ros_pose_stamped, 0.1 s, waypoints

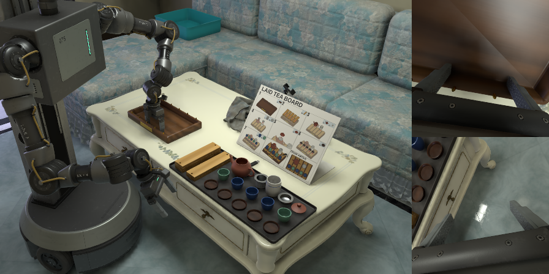R 559 -189 547, 47 14 -87, 13 -99 -9, 110. L 239 361 475, 0 0 -100, 88 -48 0, 109. Base. Camera 1033 -1145 1505, -28 79 -54, 94 33 0
right_pose: {position: {x: 0.5587, y: -0.1887, z: 0.5470}, orientation: {x: -0.965, y: -0.051, z: -0.248, w: 0.061}}
right_gripper: {position: 0.1100}
left_pose: {position: {x: 0.2389, y: 0.3609, z: 0.4748}, orientation: {x: 0.860, y: 0.510, z: 0.000, w: 0.000}}
left_gripper: {position: 0.1087}
base: {forward: 0.0000, left: 0.0000, turn_left: 0.000}

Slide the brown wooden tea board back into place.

right_pose: {position: {x: 0.5584, y: -0.1880, z: 0.5471}, orientation: {x: -0.966, y: -0.050, z: -0.246, w: 0.061}}
left_pose: {position: {x: 0.2388, y: 0.3556, z: 0.4976}, orientation: {x: 0.862, y: 0.507, z: 0.003, w: -0.003}}
base: {forward: 0.0001, left: 0.0000, turn_left: -0.001}
